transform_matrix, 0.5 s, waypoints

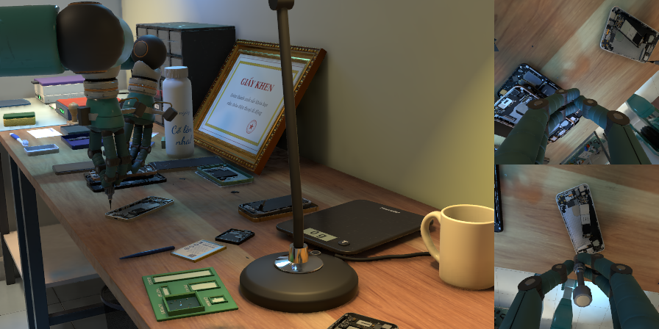R 469 -78 72, 0 0 -100, 24 -97 0, 4, tips 0 -11 145, 12 10 146, -12 11 146. L 552 70 52, -28 -13 -95, -70 -65 30, 0, tips 0 5 145, 12 -3 147, -12 -5 146. Base. Camera 172 -1256 391, 43 87 -25, 90 -45 -2
right matrix: 0.970 0.245 -0.002 0.469 0.245 -0.970 -0.005 -0.078 -0.004 0.004 -1.000 0.072; gripper: 0.004; thumb: 0.000 -0.011 0.145; index: 0.012 0.010 0.146; middle: -0.012 0.011 0.146
left matrix: 0.657 -0.699 -0.283 0.552 -0.748 -0.652 -0.126 0.070 -0.096 0.295 -0.951 0.052; gripper: 0.000; thumb: 0.000 0.005 0.145; index: 0.012 -0.003 0.147; middle: -0.012 -0.005 0.146
base: 0.000 0.000 0.000

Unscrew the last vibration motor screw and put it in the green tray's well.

right matrix: 0.968 0.250 -0.002 0.469 0.250 -0.968 -0.005 -0.078 -0.004 0.004 -1.000 0.065; gripper: 0.000; thumb: 0.000 0.009 0.134; index: 0.012 -0.005 0.139; middle: -0.012 -0.007 0.138
left matrix: 0.659 -0.696 -0.284 0.552 -0.745 -0.655 -0.122 0.070 -0.101 0.293 -0.951 0.052; thumb: 0.000 0.003 0.144; index: 0.012 -0.001 0.146; middle: -0.012 -0.004 0.145
base: 0.001 0.000 0.000
